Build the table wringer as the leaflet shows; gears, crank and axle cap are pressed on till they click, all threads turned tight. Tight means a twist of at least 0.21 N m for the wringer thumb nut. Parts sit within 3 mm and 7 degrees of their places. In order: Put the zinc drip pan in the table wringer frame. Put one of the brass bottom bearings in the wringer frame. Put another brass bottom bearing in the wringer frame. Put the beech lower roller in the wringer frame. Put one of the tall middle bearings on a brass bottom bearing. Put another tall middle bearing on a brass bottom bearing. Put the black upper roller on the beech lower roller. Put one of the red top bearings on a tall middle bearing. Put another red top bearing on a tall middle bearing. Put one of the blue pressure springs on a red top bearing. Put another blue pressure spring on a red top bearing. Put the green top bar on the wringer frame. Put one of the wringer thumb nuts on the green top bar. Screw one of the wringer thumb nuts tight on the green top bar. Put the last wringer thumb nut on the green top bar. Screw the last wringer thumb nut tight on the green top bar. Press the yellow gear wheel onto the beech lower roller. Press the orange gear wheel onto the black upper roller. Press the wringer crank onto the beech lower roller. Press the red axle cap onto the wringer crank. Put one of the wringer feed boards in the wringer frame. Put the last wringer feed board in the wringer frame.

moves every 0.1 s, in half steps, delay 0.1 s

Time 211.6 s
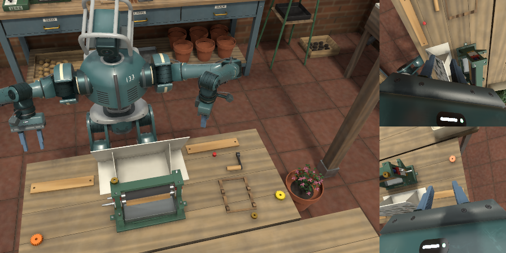C547 R369752450509591459403499476046e305741501 L528753494500600500473500404038e558730555

L500500500
R500506500 L500506500
R500520500e500516502 L500520498e500518498
R500536500e500534502 L500536500e500534498
R500548500e498544502 L500548500e500544500
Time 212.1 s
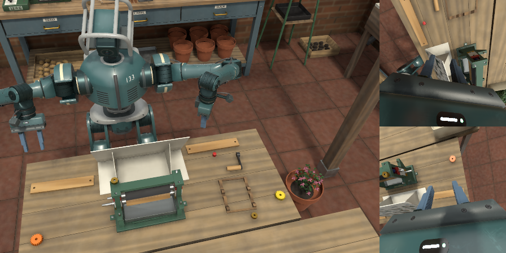C547 R369754450509591459403499476046e305742501 L528755494500600500473500404038e558732555

R500548500e498542504 L500548500e500542502
R500546500e500542502 L500546500e500544500
R500540500e500544498 L500540500e500544498
R500530500e502538496 L500532500e498536498
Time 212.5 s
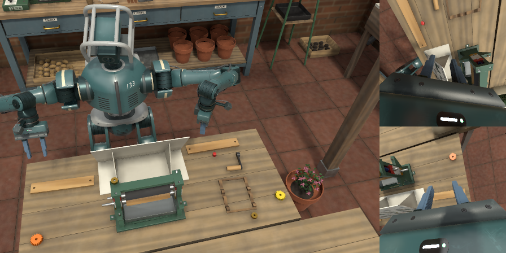C547 R369764450509591459403499476046e304751502 L528765494500600500473500404038e558741555

R500516500e502524496 Le498522498
L500502500
hold
hold
